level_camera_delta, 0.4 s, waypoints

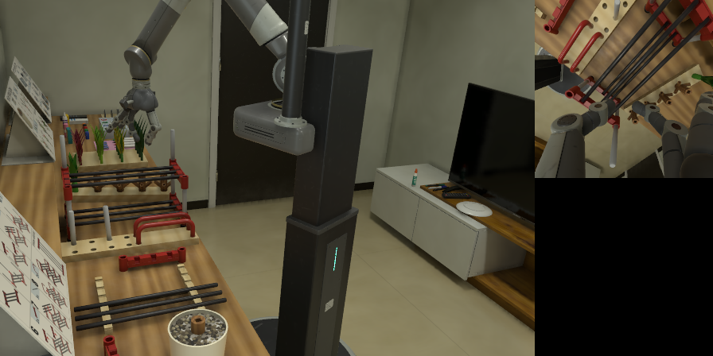R -400 532 1677, -1 100 2, -89 -2 46, 27, tips 0 -26 176, 30 122 159, 0 24 178, -30 125 157. Base. Camera 846, 2 36 93, 100 -6 0

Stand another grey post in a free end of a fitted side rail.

R421523381499492500499t500500500i500503497m500500500r500499500 B500500500
